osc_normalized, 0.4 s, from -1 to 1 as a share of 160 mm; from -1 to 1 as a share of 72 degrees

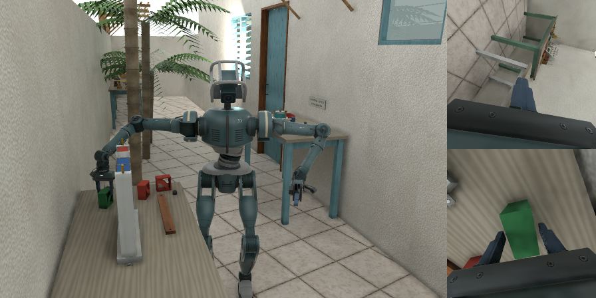R 204 -681 82, 0 0 -100, -11 -99 0, 63. L 402 345 107, 91 -24 -34, 33 -10 94, 0. Base. Camera 2087 -11 865, -96 -1 -27, -1 100 0

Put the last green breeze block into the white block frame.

[0.000, 0.002, -0.031, 0.003, 0.001, 0.000, 0.31, 0.000, 0.000, 0.000, 0.000, 0.000, 0.000, 1.00, 0.000, 0.000, 0.000]
